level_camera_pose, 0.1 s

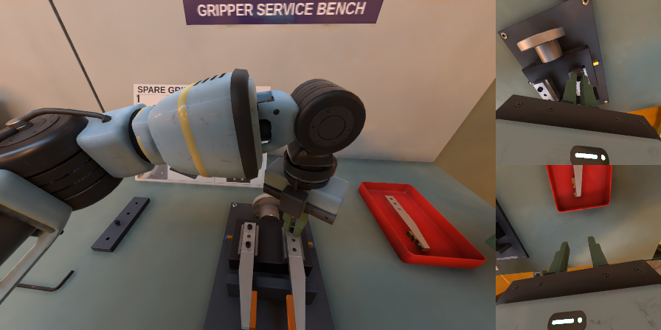R 358 216 128, 1 100 -1, 100 -1 1, 36. L 83 277 198, 0 100 0, 81 0 -59, 9. Base. Head 0 35. Camera 370, 0 57 82, 100 0 0
R590554282501600499600499501036 L521569299500600500581500441009 B500500500 E500500

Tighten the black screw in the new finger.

L521569299500600500581500441018
